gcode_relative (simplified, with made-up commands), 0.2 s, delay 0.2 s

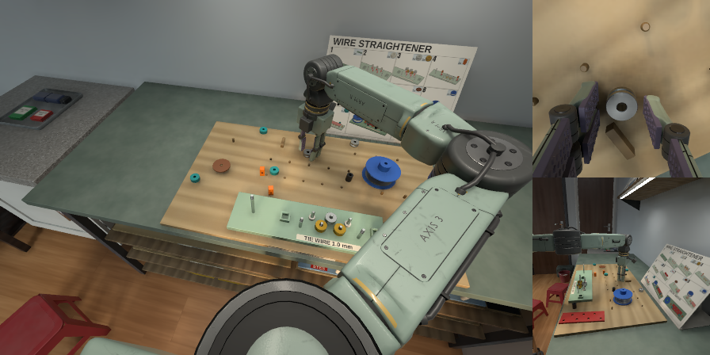R 784 0 797, 0 0 -100, 55 84 0, 40. Base. Camera 231 16 1316, 62 13 -77, 21 -98 0

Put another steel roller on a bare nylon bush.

G91 G1 X0.2 Y-0.6 Z-1.1 A0.0 B0.0 C0.0 S22.8
